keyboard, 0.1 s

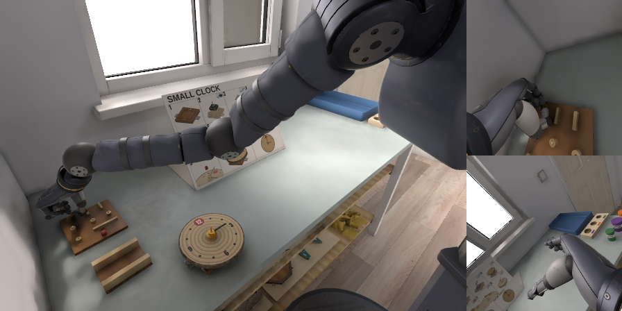R 554 236 799, -93 30 23, 25 3 97, 96, tips 15 -12 123, 21 106 124, 4 106 125, -13 107 122, -28 104 102. L -423 481 483, -1 100 0, 99 1 -14, 2, tips 18 -34 106, 19 -58 108, 6 -44 66, -10 -40 59, -21 -41 53. Base. Camera 497, 0 52 85, 100 0 0

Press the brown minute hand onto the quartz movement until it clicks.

L> r13 x2
